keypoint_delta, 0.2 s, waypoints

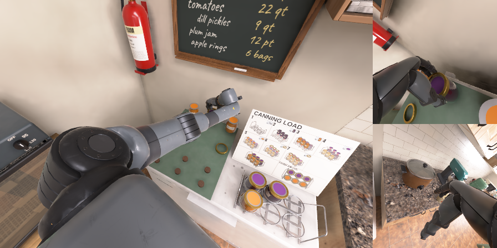R 626 297 -112, 2 100 1, 97 -2 25, 96, tips 17 -13 122, 29 106 123, 6 107 125, -18 107 121. L 172 624 660, -1 100 0, 46 0 -89, 66, tips 17 -6 124, 27 -88 125, 6 -88 124, -14 -43 56. Base. Camera 740, 0 75 66, 100 0 0

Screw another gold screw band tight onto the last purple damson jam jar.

R501500500 L501506501493500512507501485t501475498i499512500m500513498r500500500 B500500500
